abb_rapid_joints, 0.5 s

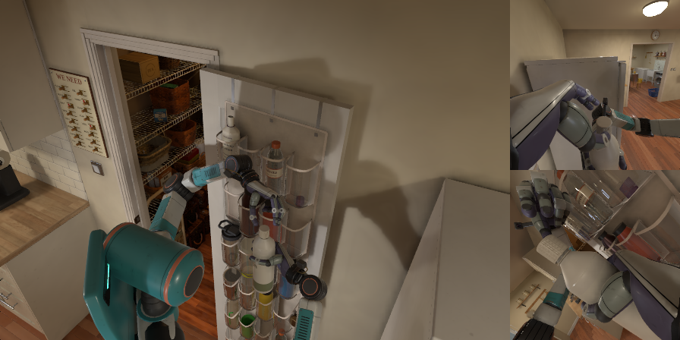R joints 54 11 -42 97 122 -66 41, 344 150 1554, -90 43 1, 43 90 0, 42, tips 14 16 121, 20 80 123, 1 65 123, -13 71 119, -28 97 101. L joints 100 72 -61 113 135 -60 20, 376 145 1677, -19 -67 -72, -76 56 -32, 54, tips 15 -13 122, 24 -82 123, 6 -82 123, -8 -31 78, -18 -32 70. Torso joints 751. Camera 87 -592 2395, 27 79 -55, 95 -30 2
T_ROB_R: MoveAbsJ [53.6,10.6,-42.1,97.2,122.2,-66.3,40.5], vmax, fine, tool0;
T_ROB_R: g_MoveTo 41.6;
T_ROB_R: Set_thumb [14.1,15.8,121.3];
T_ROB_R: Set_index [19.6,79.9,123.1];
T_ROB_R: Set_middle [1.1,64.9,122.9];
T_ROB_R: Set_ring [-12.6,71.2,119.3];
T_ROB_R: Set_little [-28.3,97.4,100.6];
T_ROB_L: MoveAbsJ [100.2,71.6,-61.1,112.7,134.8,-59.8,20.3], vmax, fine, tool0;
T_ROB_L: g_MoveTo 53.9;
T_ROB_L: Set_thumb [15.2,-13.0,122.0];
T_ROB_L: Set_index [23.9,-82.0,123.2];
T_ROB_L: Set_middle [6.2,-81.9,123.1];
T_ROB_L: Set_ring [-8.4,-31.2,78.3];
T_ROB_L: Set_little [-18.2,-32.2,70.3];
Set_torso [751.0];

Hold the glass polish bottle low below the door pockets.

T_ROB_R: MoveAbsJ [51.3,9.3,-42.2,86.5,129.4,-83.1,28.8], vmax, fine, tool0;
T_ROB_R: g_MoveTo 26.9;
T_ROB_R: Set_thumb [13.8,46.7,113.3];
T_ROB_R: Set_index [20.1,65.0,122.4];
T_ROB_R: Set_middle [4.5,44.0,113.9];
T_ROB_R: Set_ring [-12.3,67.5,119.1];
T_ROB_R: Set_little [-28.2,97.4,100.6];
T_ROB_L: MoveAbsJ [100.3,60.1,-62.8,112.2,125.5,-70.5,5.5], vmax, fine, tool0;
T_ROB_L: g_MoveTo 53.7;
T_ROB_L: Set_thumb [15.3,-12.6,122.0];
T_ROB_L: Set_index [24.0,-81.3,123.1];
T_ROB_L: Set_middle [6.1,-81.3,123.1];
T_ROB_L: Set_ring [-8.4,-30.8,77.3];
T_ROB_L: Set_little [-17.9,-32.5,71.0];
